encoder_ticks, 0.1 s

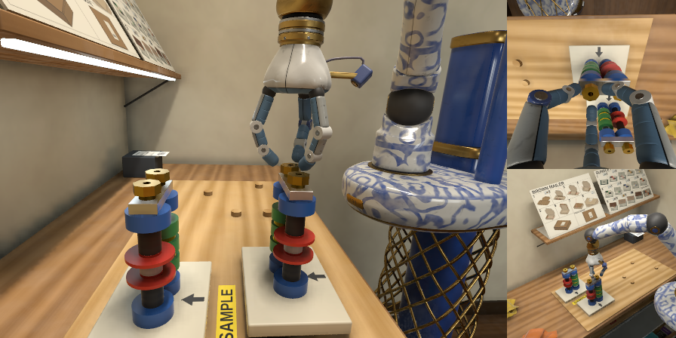R joints -47 31 -29 86 16 67 -28, 509 223 213, 0 -1 -100, 73 69 0, 37, tips 0 -27 147, 23 13 146, -23 14 147. Torso joints 526. Base. Camera 713 600 300, -35 -91 -25, -94 35 4
1515,2401,1714,3027,2224,2812,1724,37,0,-27,147,23,13,146,-23,14,147,526,0,0,2048

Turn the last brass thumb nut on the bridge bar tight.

1565,2390,1789,3031,2183,2797,1452,35,0,-25,147,21,12,147,-21,13,147,526,0,0,2048
